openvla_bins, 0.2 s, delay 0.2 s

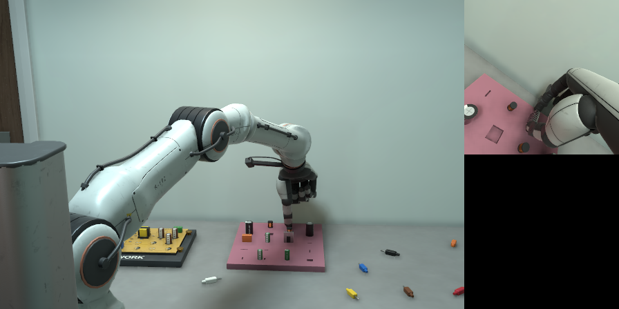R 172 181 1609, 10 97 24, 14 -25 96, 6, tips 31 46 177, 30 90 179, 8 57 91, -14 53 83, -30 54 77. Base. Camera 593, -3 -97 -23

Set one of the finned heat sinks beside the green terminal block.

128 120 126 128 128 128 0 128 128 128 128 128 128 128 128 128 128 128 128 128 128 128 128 128 128
